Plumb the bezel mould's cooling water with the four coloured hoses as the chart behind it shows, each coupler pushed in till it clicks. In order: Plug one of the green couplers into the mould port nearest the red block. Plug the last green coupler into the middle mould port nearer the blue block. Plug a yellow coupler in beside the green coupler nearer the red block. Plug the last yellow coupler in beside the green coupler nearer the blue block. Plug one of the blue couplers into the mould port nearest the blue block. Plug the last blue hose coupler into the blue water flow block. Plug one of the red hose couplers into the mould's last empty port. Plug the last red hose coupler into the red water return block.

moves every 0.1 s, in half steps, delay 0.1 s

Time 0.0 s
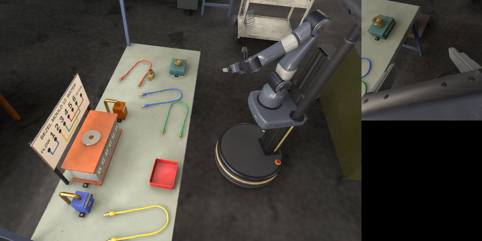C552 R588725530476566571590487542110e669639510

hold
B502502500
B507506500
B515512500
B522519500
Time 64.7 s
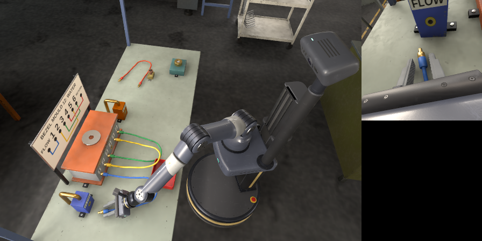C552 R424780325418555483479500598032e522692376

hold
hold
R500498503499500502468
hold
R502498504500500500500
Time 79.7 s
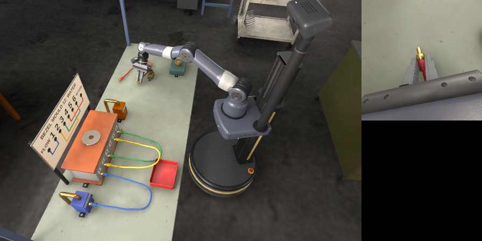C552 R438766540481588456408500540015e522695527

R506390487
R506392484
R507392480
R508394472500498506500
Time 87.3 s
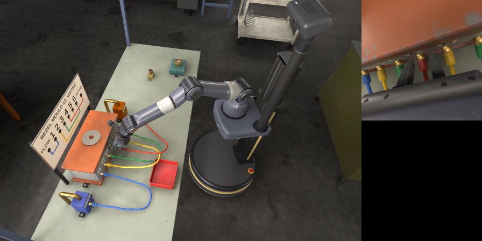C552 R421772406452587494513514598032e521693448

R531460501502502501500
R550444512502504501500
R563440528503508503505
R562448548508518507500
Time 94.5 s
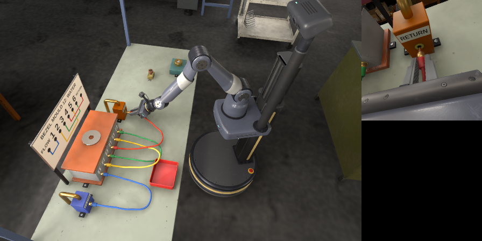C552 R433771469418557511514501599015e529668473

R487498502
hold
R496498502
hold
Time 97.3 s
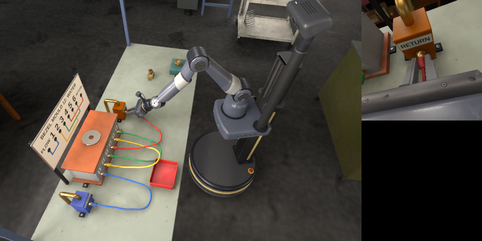C552 R431771469418557510513501599025e528669473

hold
R507488498
R521472494
R536454483
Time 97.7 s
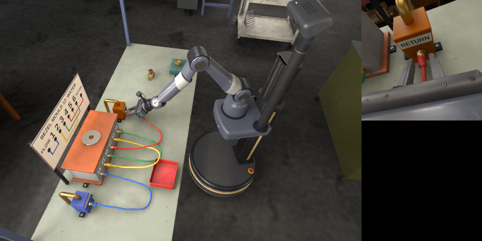C552 R432770469418557511513501599032e530667473

R547440470
R554436456500500500513
R556440445
R554446441500500500525
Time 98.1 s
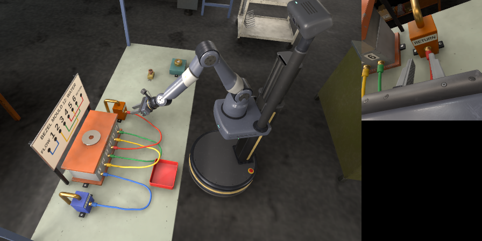C552 R442757461418557511513501599037e543657470

R550450443
R542458454500500500520
R530470468
R518482479
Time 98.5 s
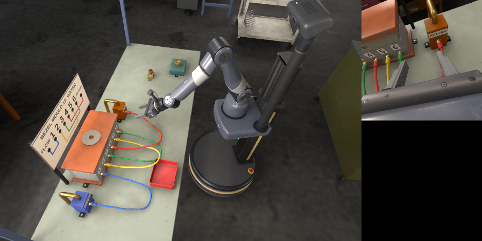C552 R452748450418557511513500599071e553651467

R508492491
hold
R500498503
hold
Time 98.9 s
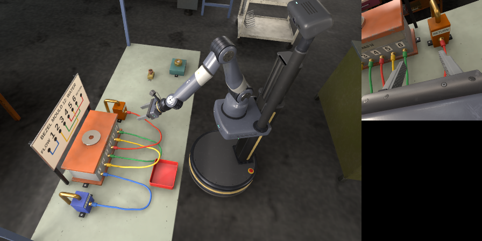C552 R453746448418557511513500599071e554651467

hold
hold
hold
hold
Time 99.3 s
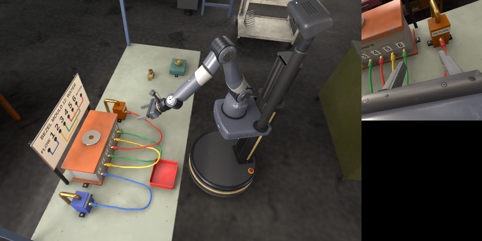C552 R453746448418557511513500599071e554651467

hold
hold
hold
hold
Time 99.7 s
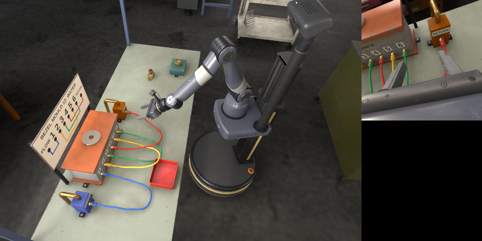C552 R453746448418557511513500599071e554651467

done
